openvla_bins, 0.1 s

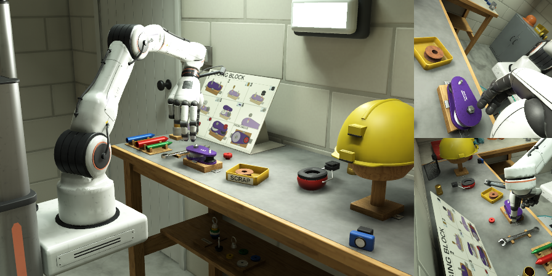R -52 -20 1716, 0 97 26, -17 25 -95, 84, tips 21 8 177, 34 114 178, 9 114 178, -14 57 94, -30 55 85. Base. Camera 533, -1 -96 -26

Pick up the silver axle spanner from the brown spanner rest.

127 127 131 127 118 124 120 128 131 128 128 124 128 128 125 128 128 128 128 128 128 128 128 128 128
